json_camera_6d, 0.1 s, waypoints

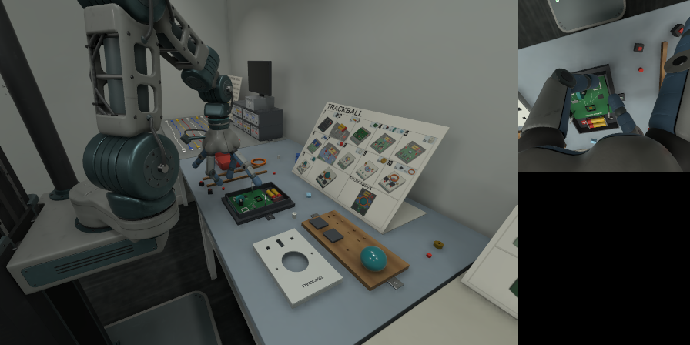R -107 15 723, 2 90 44, 53 -39 75, 26, tips 0 -22 158, 124 0 138, 0 23 158, -124 0 138. Base. Camera 1224, -2 -89 -45
{"arm": {"position": [-0.107, 0.015, 0.723], "rotation": [-0.846, -0.216, 0.487, 0.533, -0.385, 0.753], "gripper": 0.026, "thumb": [0.000, -0.022, 0.158], "index": [0.124, 0.000, 0.138], "middle": [0.000, 0.023, 0.158], "ring": [-0.124, 0.000, 0.138]}, "base": [0.000, 0.000, 0.000]}

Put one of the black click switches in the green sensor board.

{"arm": {"position": [-0.111, 0.012, 0.729], "rotation": [-0.875, -0.200, 0.441, 0.484, -0.401, 0.778], "gripper": 0.026, "thumb": [0.000, -0.022, 0.157], "index": [0.124, 0.000, 0.139], "middle": [0.000, 0.024, 0.158], "ring": [-0.124, 0.000, 0.138]}, "base": [0.000, 0.000, 0.000]}
